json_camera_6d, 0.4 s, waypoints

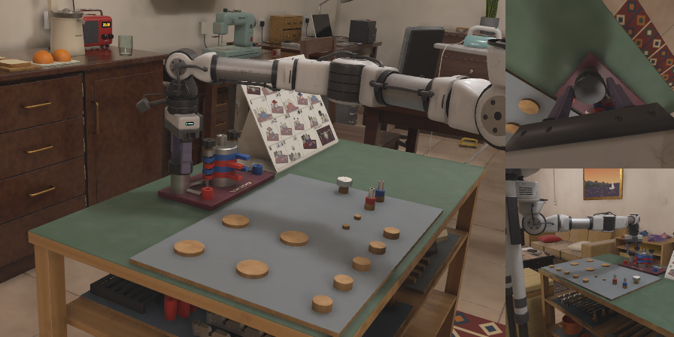R -163 -11 1363, -6 95 31, -41 -30 86, 61. Base. Camera 497, 6 -95 -31
{"arm": {"position": [-0.163, -0.011, 1.363], "rotation": [-0.912, 0.076, -0.403, -0.406, -0.304, 0.862], "gripper": 0.061}, "base": [0.000, 0.000, 0.000]}

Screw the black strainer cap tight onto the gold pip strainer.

{"arm": {"position": [-0.163, -0.011, 1.362], "rotation": [-0.206, 0.291, -0.934, -0.977, -0.121, 0.178], "gripper": 0.061}, "base": [0.000, 0.000, 0.000]}
